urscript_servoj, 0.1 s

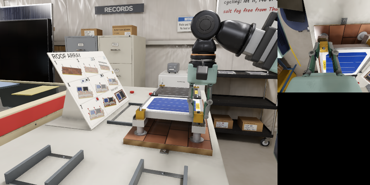R joints -97 111 6 6 0 -110 88, -4 440 985, 0 0 -100, -16 99 0, 25. Torso joints 557. Base. Camera -542 378 1157, 89 41 -22, 42 -91 0
servoj([-1.6902, 1.9292, 0.006, 0.006, 0.0034, -1.9265, 1.5284])
rq_move(188)
set_torso([0.557])
set_base([0.000, 0.000, 0.0000])

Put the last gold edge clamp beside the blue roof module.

servoj([-1.6906, 1.9147, 0.005, 0.005, 0.0028, -1.9144, 1.5281])
rq_move(139)
set_base([0.000, 0.000, 0.0001])
